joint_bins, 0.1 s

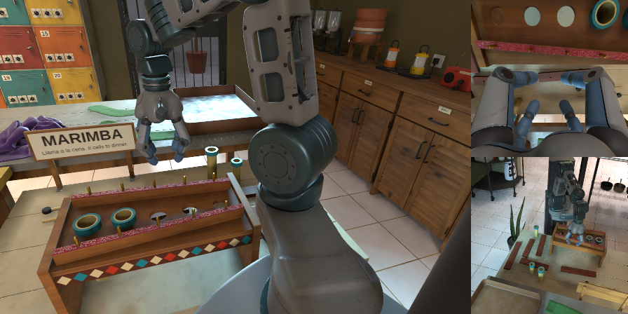R joints 32 -45 8 112 0 60 -10, 529 -14 974, 0 0 -100, 92 38 0, 61, tips 0 -40 157, 39 0 157, 0 40 157, -40 0 157. Torso joints 581. Base. Camera -37 239 1302, 66 -57 -49, -64 -77 2

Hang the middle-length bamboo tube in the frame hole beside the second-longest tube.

132 135 138 119 128 127 117 97 128 128 128 128 128 128 128 128 128 128 128 128 128 128 128 128
